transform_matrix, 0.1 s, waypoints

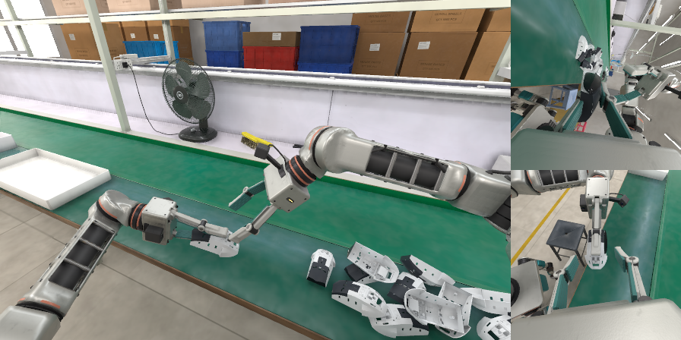R 573 -137 214, 29 64 -71, 95 -26 16, 82. L 593 -96 158, -42 -88 -24, -14 -20 97, 14. Camera 167 -32 582, 82 -30 -49, -35 -94 0
right matrix: 0.078 0.952 0.295 0.573 0.724 -0.257 0.640 -0.137 0.685 0.164 -0.710 0.214; gripper: 0.082
left matrix: 0.899 -0.137 -0.416 0.593 -0.436 -0.195 -0.878 -0.096 0.040 0.971 -0.235 0.158; gripper: 0.014

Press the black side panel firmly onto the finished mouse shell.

right matrix: 0.238 0.914 0.327 0.571 0.573 -0.404 0.713 -0.147 0.784 0.018 -0.620 0.207
left matrix: 0.904 -0.104 -0.415 0.594 -0.428 -0.218 -0.877 -0.096 0.001 0.970 -0.242 0.158; gripper: 0.000
